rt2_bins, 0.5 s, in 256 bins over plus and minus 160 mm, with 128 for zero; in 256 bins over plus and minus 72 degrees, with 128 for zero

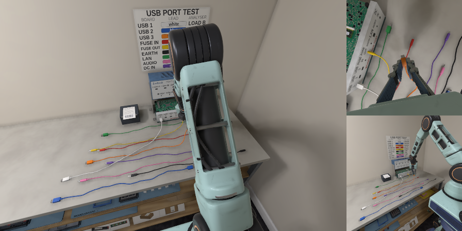R 563 -125 937, 17 -26 -95, -82 -57 1, 15. Base. Camera 1 115 1555, 72 -18 -67, -24 -97 0

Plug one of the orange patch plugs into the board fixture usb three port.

0 165 164 130 128 128 183 255 128 128 128
